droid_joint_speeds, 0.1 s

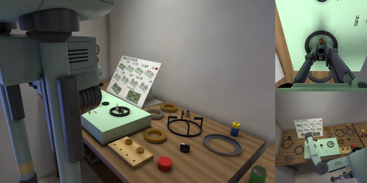R joints -96 100 86 98 79 92 99, 588 374 101, 0 0 -100, -98 20 0, 20. Torso joints 618. Base. Camera -72 -451 445, 76 57 -31, 61 -79 3

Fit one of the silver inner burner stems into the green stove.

[0.00, 0.00, 0.00, 0.00, 0.00, 0.00, 0.00, 0.74, 0.000, 0.000, 0.000, 0.00]
